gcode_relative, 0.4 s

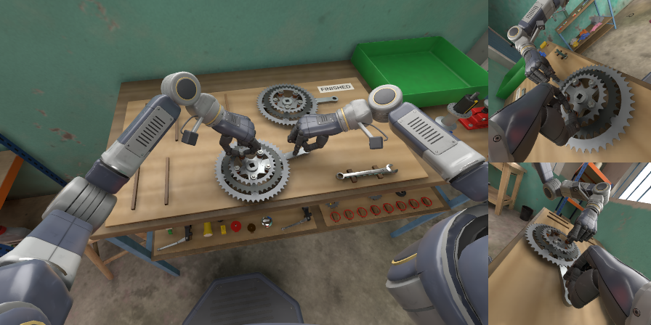R 454 -214 31, -1 35 -94, 22 92 33, 0, tips 21 44 81, 17 47 124, 6 44 74, -10 40 66, -23 39 60. L 465 -61 36, -1 -6 -100, 20 98 -7, 2, tips 23 -36 106, 18 -61 108, 7 -45 63, -10 -43 56, -22 -42 51. Base. Camera 100 -13 537, 55 -8 -83, -15 -99 0

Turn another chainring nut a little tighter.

T1 M100 (index) -0.1 1.4 0.2
T2 G91 G1 X-1.4 Y0.8 Z1.4 A-0.1 B0.2 C22.8 S10.2
T2 M100 (thumb) -4.0 5.9 -0.1
T2 M100 (index) -0.4 -3.2 -0.1
T2 M100 (middle) 0.0 2.1 6.8
T2 M100 (ring) 0.3 -0.5 4.3
T2 M100 (little) -0.6 1.2 2.3
